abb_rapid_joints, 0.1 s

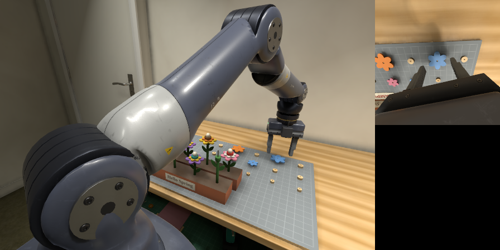R joints 17 69 44 0 67 -32, 659 -185 55, -1 0 -100, 25 -97 -1, 65. Torso joints 542. Base. Camera -31 -192 421, 79 47 -39, 50 -86 -1
MoveAbsJ [17.2,68.7,44.1,0.1,67.5,-31.6], vmax, fine, tool0;
g_MoveTo 64.9;
Set_torso [542.5];
Set_base [0.0,0.0,0.0];

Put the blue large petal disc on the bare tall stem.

MoveAbsJ [17.1,68.9,44.2,0.1,67.0,-31.5], vmax, fine, tool0;
